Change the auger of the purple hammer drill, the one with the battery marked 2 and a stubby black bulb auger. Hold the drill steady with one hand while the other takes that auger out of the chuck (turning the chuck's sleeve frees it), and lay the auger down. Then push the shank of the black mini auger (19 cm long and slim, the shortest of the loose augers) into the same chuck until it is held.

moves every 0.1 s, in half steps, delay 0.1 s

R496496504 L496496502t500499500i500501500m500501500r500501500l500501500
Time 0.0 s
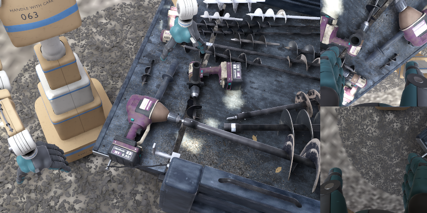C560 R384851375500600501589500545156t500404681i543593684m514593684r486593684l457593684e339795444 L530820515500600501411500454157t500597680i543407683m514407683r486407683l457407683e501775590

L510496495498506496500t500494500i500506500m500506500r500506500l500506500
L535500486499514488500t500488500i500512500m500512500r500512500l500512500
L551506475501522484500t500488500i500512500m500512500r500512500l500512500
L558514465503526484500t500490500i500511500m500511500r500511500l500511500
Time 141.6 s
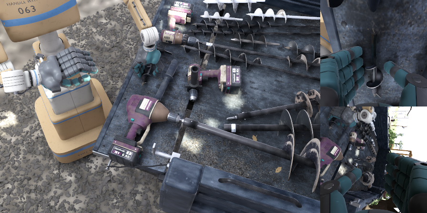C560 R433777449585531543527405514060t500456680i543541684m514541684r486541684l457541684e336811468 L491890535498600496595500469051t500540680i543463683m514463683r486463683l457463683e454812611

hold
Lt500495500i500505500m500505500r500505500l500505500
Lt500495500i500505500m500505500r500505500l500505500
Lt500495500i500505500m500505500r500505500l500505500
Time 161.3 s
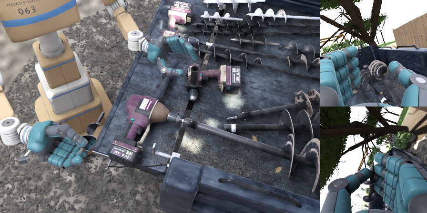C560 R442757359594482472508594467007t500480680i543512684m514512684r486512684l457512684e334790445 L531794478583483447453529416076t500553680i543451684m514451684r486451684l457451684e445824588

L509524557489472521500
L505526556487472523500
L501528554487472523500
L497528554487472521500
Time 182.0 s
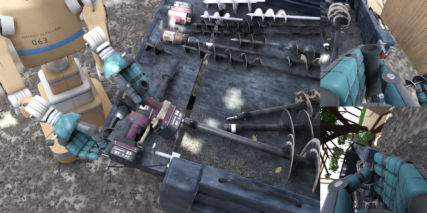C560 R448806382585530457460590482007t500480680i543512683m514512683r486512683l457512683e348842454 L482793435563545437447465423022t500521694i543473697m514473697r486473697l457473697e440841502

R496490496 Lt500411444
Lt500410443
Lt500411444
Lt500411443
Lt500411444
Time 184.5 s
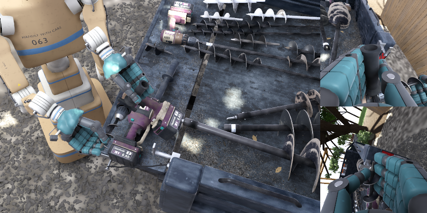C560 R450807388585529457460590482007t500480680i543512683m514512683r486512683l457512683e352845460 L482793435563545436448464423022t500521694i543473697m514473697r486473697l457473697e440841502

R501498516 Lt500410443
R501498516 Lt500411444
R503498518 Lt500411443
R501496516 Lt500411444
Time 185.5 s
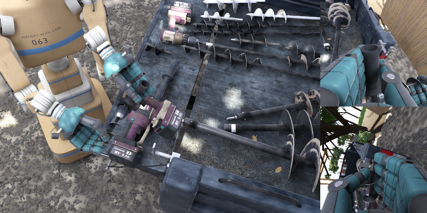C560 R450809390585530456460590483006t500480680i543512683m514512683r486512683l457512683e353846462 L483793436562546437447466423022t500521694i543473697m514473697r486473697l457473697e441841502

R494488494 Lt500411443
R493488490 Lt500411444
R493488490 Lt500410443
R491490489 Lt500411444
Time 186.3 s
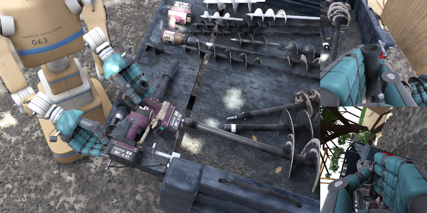C560 R449807387585529457460590482007t500480680i543512683m514512683r486512683l457512683e351844458 L482793435563545436448464423022t500521694i543473697m514473697r486473697l457473697e440841502

Lt500410443
R496496506 Lt500411444
R497498510 Lt500411443
R499498512 Lt500411444
R499496512 Lt500410443
R499496510 L494480502501500490500t500411444
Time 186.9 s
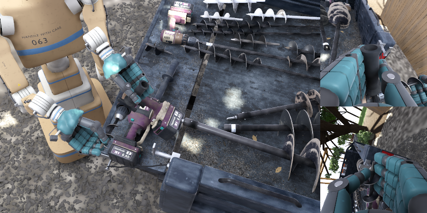C560 R450807388585529457460590482007t500480680i543512683m514512683r486512683l457512683e351845459 L482793435563545436448464423022t500521694i543473697m514473697r486473697l457473697e439841502

R498498508 L494478500498498492500t500410443
R497496510 L494478498496498492500t500411444
R499496512 L492478496494496494500t500411443
R499496514 L492476494492496494500t500411444
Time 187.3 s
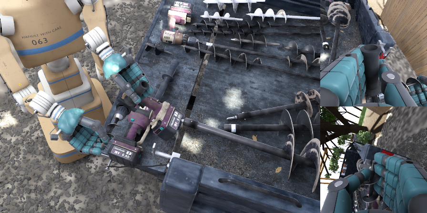C560 R450808389585529456460590482006t500480680i543512683m514512683r486512683l457512683e352846460 L482793435562545436448463423022t500521694i543473697m514473697r486473697l457473697e439841502

R501496514 L490476491492494494500t500411443
R501496516 L490474491490494495500t500411444
R503496518t500518493m500492497r500492497 L491474489488492497500t500411443
R503496518 Lt500411444
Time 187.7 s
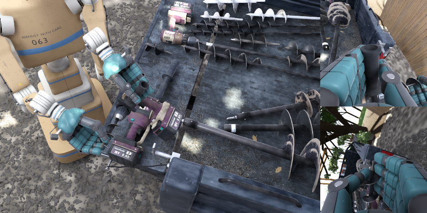C560 R450808389585530456459590482006t500480680i543512683m514512683r486512683l457512683e352846461 L482793435562545436448463423022t500521694i543473697m514473697r486473697l457473697e439841502

Lt500411443
Lt500412444
Lt500411443
Lt500411444
R503496520 L491474489486492497500t500411443
R505496522 L491474489484492497500t500412444
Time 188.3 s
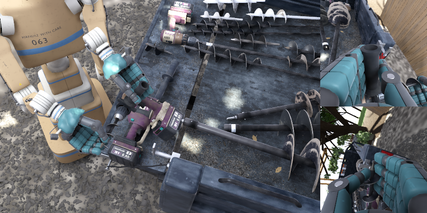C560 R450808389585530456459590482006t500480680i543512684m514512684r486512684l457512684e352846461 L482793435563545436448463423022t500520694i543473697m514473697r486473697l457473697e439841502

R505496522 L489474487482490499500t500411443
R507496524 Lt500412444
R507498524 L489472483482490501500t500411443
Lt500412444
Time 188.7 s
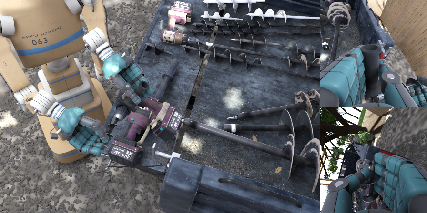C560 R450808389584530455459589482006t500480680i543512684m514513684r486512684l457512684e352846462 L482794435563545436448463423022t500520694i543473697m514473697r486473697l457473697e439842502

L489472483480488501500t500411443
L487472485t500412444
R507496526 Lt500411443
L489470485480490501500t500412444
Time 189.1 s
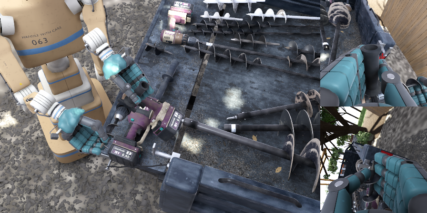C560 R450808389584530455459589482006t500480680i543513684m514513684r486513684l457513684e353846462 L482794435563544437448463423022t500520694i543473697m514473697r486473697l457473697e438842502

Lt500411443
Lt500412444
Lt500411443
L487472483t500412444
R505496522 L487472485t500411443
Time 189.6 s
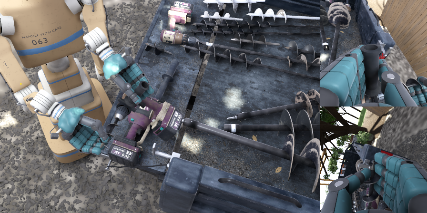C560 R450808389584530455459589482006t500480680i543513684m514513684r486513684l457513684e353846462 L482794435563544436448463423022t500520694i543473697m514473697r486473697l457473697e439842502

R505494518 L489474489486492499500t500412444
R503494514 L492474494490494497500t500411443
R503492510 L494476498492496496500t500412444
R500490506 L494478500496498494500t500411443
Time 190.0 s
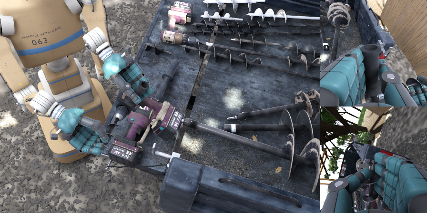C560 R450808389585530456459590483006t500480680i543513684m514513684r486513684l457513684e352846461 L482793435563545436447465423022t500521694i543473697m514473697r486473697l457473697e440841502

R496490502 L494480502498498492500t500411444
R494490498 L492480504500500492500t500411443
R494490494 L494482504t500411444
R494490492 Lt500410443
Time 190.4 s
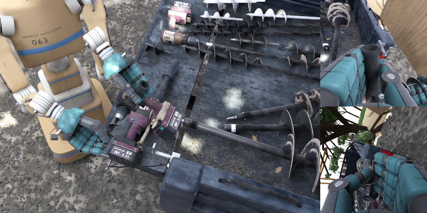C560 R450808389585530457460590483006t500480680i543513684m514513684r486513684l457513684e352845460 L482793435562545436447464423022t500521694i543473697m514473697r486473697l457473697e440841502

Lt500411444
Lt501411443
R494494504 Lt501411444
Lt501411443
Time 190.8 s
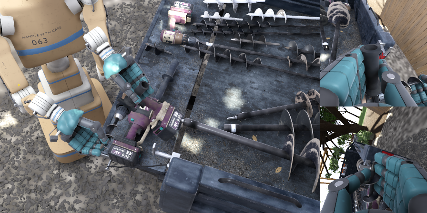C560 R450807387585529457460590482006t500480680i543513684m514513684r486513684l457513684e351845459 L482793435562545436447464423022t500521694i543473697m514473697r486473697l457473697e440841502

Lt501411444
L494480504t501411443
R494496504 L492480502t501411444
R490496505 L486480499t501411443
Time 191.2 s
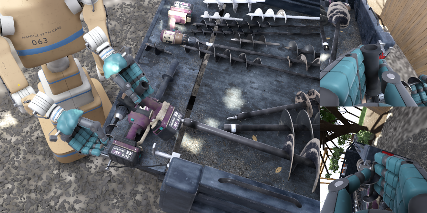C560 R449807387585529457460590482006t500480680i543513684m514513684r486513684l457513684e351845459 L482793435562545436447464423022t500521694i543473697m514473697r486473697l457473697e440841502

R484496505 L480480497t501411444
R482496503 L476478497t501411443
R484498503 L480478499t501411444
R488498505 L484480499t501411443
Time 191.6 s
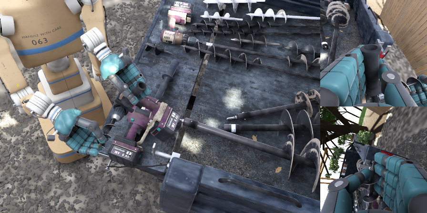C560 R446807388585529457460590482006t500480680i543513684m514513684r486513684l457512684e349846459 L479793434562545436447464423022t500521694i543473697m514473697r486473697l457473697e434841500

R494498508 Lt501411444
L492480502t501411443
Lt501411444
Lt501411443
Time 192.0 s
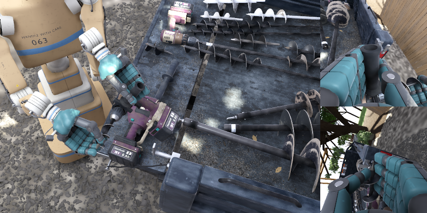C560 R446808388585529456460590483006t500480680i543513684m514513684r486513684l457513684e348846459 L478793434562545436447464423022t500521694i543473697m514473697r486473697l457473697e433841500

L494480500501500490500t501411444
R498494506 Lt501411443
Lt501411444
Lt501411443
Rt500511496i500495498m500495498r500495498l500495498 Lt501411444
Rt500502500i500499500m500499500r500499500l500499500 Lt501411443
Rt500499500i500501500m500501500r500501500l500501500 Lt501411444
Rt500498500i500501500m500501500r500501500l500501500 Lt501411443
Rt500498499i500502499m500502499r500502499l500502499 Lt501411444
Rt500497499i500502499m500502499r500502499l500502499 Lt501411443
Rt500492500i500509499m500507499r500507499l500507499 Lt501411444
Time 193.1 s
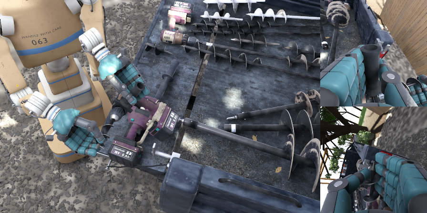C560 R446808388585529456460590483011t500478680i543515684m514515684r486515684l457515684e348847459 L478793434562545436447464423022t500521694i543473697m514473697r486473697l457473697e432841500

Rt500487501i500514500m500509499r500509499l500509499 Lt501411443
Rt500482501i500518500m500517499r500517499l500517499 Lt501411444
Rt500480501i500520501m500526499r500526499l500526499 Lt501411443
Rt500480501i500518501m500521500r500523499l500523499 Lt501411444
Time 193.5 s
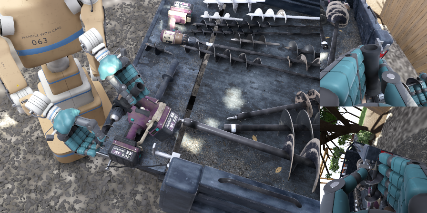C560 R446807388585529457460590483031t500468680i543526683m514526683r486526683l457526683e349846459 L478794434562546436447465423022t500521694i543473697m514473697r486473697l457473697e432841500

Rt500487500i500512500m500513500r500515500l500516500 Lt501411443
Rt500493499m500504500r500505500l500505500 Lt501411444
Rt500497500 Lt501411443
Rt500499500r500500501l500500501 Lt501411444
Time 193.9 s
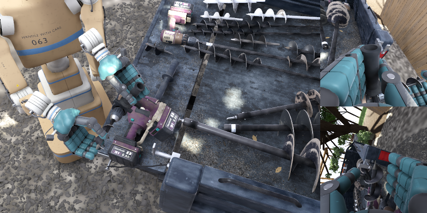C560 R446808388585529457460590482068t500452681i543546683m514546683r486546683l457546683e349847459 L478794434562545436447465423022t500521694i543473697m514473697r486473697l457473697e432841500

Lt501411443
Lt501411444
Lt501411443
Lt501411444
R493496510498498500500t500501500 Lt501411443
R489496523498494498500t500504499i500498500m500498500r500498500l500498500 Lt501411444
R482498535496488496500t500501500i500499500m500499500r500499500l500499500 Lt501411443
R480498539496486496500t500505500i500498500m500498500r500498500l500498500 Lt501411444
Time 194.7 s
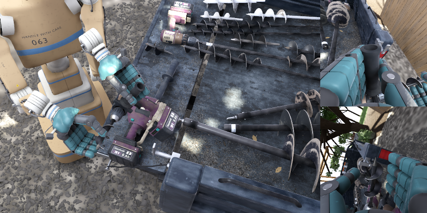C560 R444808392587527460462590479066t500453680i543545683m514545683r486545683l457545683e347849461 L478794434562545436447465423022t500521694i543473697m514473697r486473697l457473697e432841500

R482500545496484496500t500500501i500499500m500499500r500499500l500499500 Lt501411443
R487506561494478494500t500499500 Lt501411444
R494514574494474494500t500499500 Lt501411443
R502516578494474494500 Lt501411444
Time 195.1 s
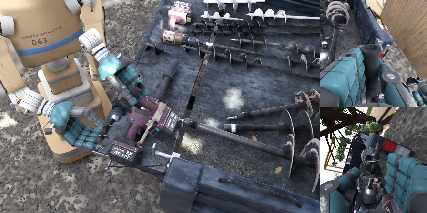C560 R442810404593523472469591471065t500453680i543544684m514544684r486544684l457544684e343855466 L478794434563545436447465423022t500521694i543473697m514473697r486473697l457473697e432841500

R510518579492472494500 Lt501411443
R518522575492472494500 Lt501411444
R523522565494474494500 Lt501411443
R523516549496476494500 Lt501411444
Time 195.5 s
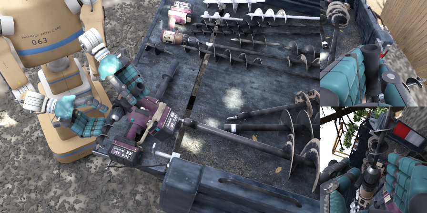C560 R446815420598517489480590461065t500453680i543544684m514544684r486544684l457544684e345860476 L478793434563545437447465423022t500521694i543473697m514473697r486473697l457473697e432841500

R522510535496480494500 Lt501411443
R515506523496484496500 Lt501411444
R507502516498490498500 Lt501411443
Lt501411444
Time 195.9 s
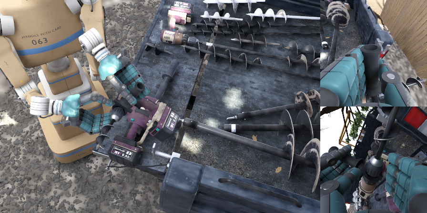C560 R450817426599514500488590457065t500453680i543544684m514544684r486544684l457544684e346860478 L478794434563545437447465423022t500521694i543473697m514473697r486473697l457473697e432841500

R498496506 Lt501411443m499561477
Lt501411444i499561477m499561477
Lt501411443i499561477m499561477
Lt501411444
Lt501411443
R498496500 Lt501411444m499561477
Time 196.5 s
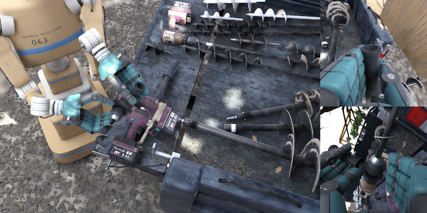C560 R451817426599514500488590457065t500453680i543544684m514544684r486544684l457544684e346860478 L478794434563545436447465423022t500521694i543473697m514473697r486473697l457473697e432841500

Lt501411443i499561477m499561477
Lt501411444i499561477m499561477
Lt501411443i499561477m499561477
Lt501411444i499561477m499561477
Rt500502500i500498500m500498500r500498500l500498500 Lt501411443i499561477m499561477
R502498498i500499500m500499500r500499500l500499500 Lt501411444i499561477m499561477l501561476
R510500493t500507499i500497500m500497500r500497500l500497500 Lt501411443i499561477m499561477l501561476
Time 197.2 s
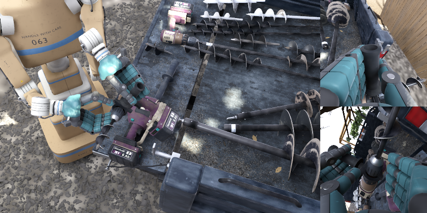C560 R451817425599514500488590457064t500454681i543544684m514544684r486544684l457544684e346860477 L478793434563545436447465423022t500521694i543473697m514473697r486473697l457473697e432841500

R516500493t500503500i500496500m500496500r500496500l500496500 Lt501411444i499561477m499561477l501561476
R516500499t500507499 Lt501410443i499561477m499561477l501561476
R512500503t500501500i500499500m500499500r500499500l500499500 Lt501411444i499561477m499561477l501561476
R508496504t500499500i500499500m500499500r500499500l500499500 Lt501411443i499561477m499561477l501561476
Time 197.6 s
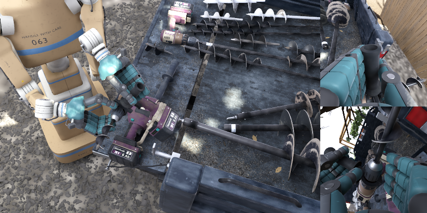C560 R455818424599514501488590457056t500459680i543540684m514540684r486540684l457540684e349858477 L478794434563545436447465423022t500521694i543473697m514473697r486473697l457473697e432841500

Lt501411444i499561477m499561477l501561476
R498496502 Lt501411443i499561477m499561477r501561477l501561476
Lt501411444i499561477m499561477r501561477l501561476
Lt501410443i499561477m499561477r501561477l501561476
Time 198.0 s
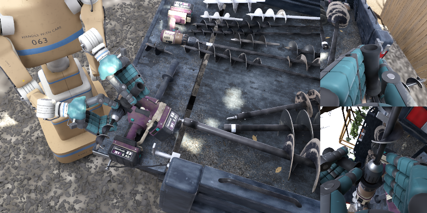C560 R456818424599514500488590457057t500457680i543540684m514540684r486540684l457540684e349858477 L478794434563545436447465423022t500521694i543473697m514473697r486473697l457473697e432841500

Rt500501500i500498500m500498500r500498500l500498500 Lt501411444i499561477m499561477r501561476l501561476
Rt500505500i500495500m500495500r500495500l500495500 Lt501411443i499561476m499561476r501561476l501561476
Ri500495500m500495500r500495500l500495500 Lt501411444i499561476m499561476r501561476l501561476
Ri500495500m500495500r500495500l500495500 Lt501411443i499561477m499561477r501561476l501561476
Rt500505500i500495500m500500499r500495500l500495500 Lt501411444i499561477m499561477r501561477l501561476
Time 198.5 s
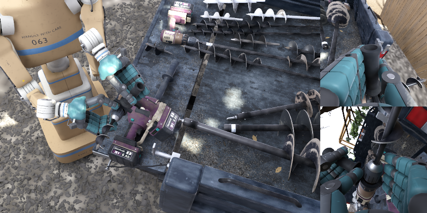C560 R456818424599514500488590457049t500461680i543536684m514536684r486536684l457536684e349858477 L478793434562545436447465423022t500521694i543473697m514473697r486473697l457473697e432841500

Rt500505500i500495500m500501500r500495500l500495500 Lt501411443i499561477m499561477r501561477l501561476
R496494504t500505500i500495500r500495500l500495500 Lt501411444i499561477m499561477r501561476l501561476
Rt500499500i500495500r500495500l500495500 Lt501411443i499561477m499561477r501561476l501561476
Ri500494500r500494500l500494500 Lt501411444i499561477m499561477r501561476l501561476
Lt501411443i499561477m499561477r501561476l501561476
Ri500494500r500494500l500494500 Lt501411444i499561477m499561477r501561476l501561476
Ri500493499r500493499l500493499 L494480502t501411443i499561477m499561477r501561476l501561476
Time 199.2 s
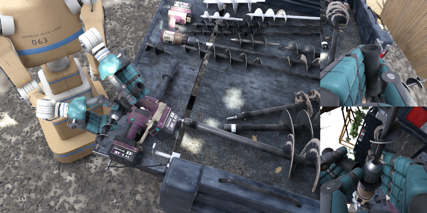C560 R456819424599514500487590458045t500461680i543532684m514532684r486532684l457532684e349858477 L478793434562545436447465423022t500521694i543473697m514473697r486473697l457473697e433841500

Lt501411444i499561477m499561477r501561476l501561476
Ri500493499r500493499l500493499 Lt501411443i499561477m499561477r501561476l501561476
Lt501411444i499561477m499561477r501561476l501561476
Lt501411443i499561477m499561477r501561476l501561476
Lt501411444i499561477m499561477r501561476l501561476
Lt501411443i499561477m499561477r501561476l501561476
Ri500498499m500498499r500498499l500498499 Lt501411444i499561477m499561477r501561476l501561476
Rt500509498i500495499m500495499r500495499l500495499 Lt501411443i499561477m499561477r501561476l501561476
Rt500517496i500492498m500492498r500492498l500492498 Lt501411444i499561477m499561477r501561476l501561476
Rt500521494i500490497m500490497r500490497l500490497 Lt501411443i499561477m499561477r501561476l501561476
Lt501411444i499561477m499561477r501561476l501561476
Rt500519495m500489497 Lt501411443i499561477m499561477r501561476l501561476
Rm500490498 Lt501411444i499561477m499561477r501561476l501561476
Lt501411443i499561477m499561477r501561476l501561476
Lt501411444i499561477m499561477r501561476l501561476
Lt501411443i499561477m499561477r501561476l501561476
R498496506493496488500 Lt501411444i499561477m499561477r501561476l501561476
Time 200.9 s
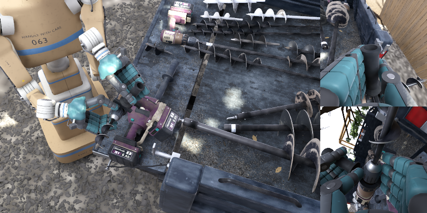C560 R456819424599514500487590458042t500463680i543531684m514531684r486531684l457531684e349858477 L478793434562545436447464423022t500521694i543473697m514473697r486473697l457473697e433841500

R498498504489492475500 Lt501411443i499561477m499561477r501561476l501561476
R498500504488490469500 Lt501411444i499561477m499561477r501561476l501561476
R498500504488490467500 Lt501411443i499561477m499561477r501561476l501561476
R498500504488490467500 Lt501411444i499561477m499561477r501561476l501561476
